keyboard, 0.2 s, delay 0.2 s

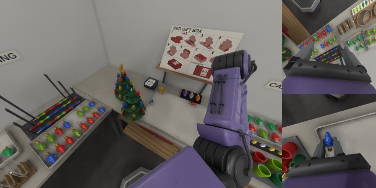R 455 652 173, -1 100 0, -84 -1 55, 28. L -553 286 107, 0 100 0, -96 0 -27, 94. Base. Head -28 46. Camera 711, 0 72 69, 100 0 0

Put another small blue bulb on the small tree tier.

R> a26 r32 w20 q7 j7 x5
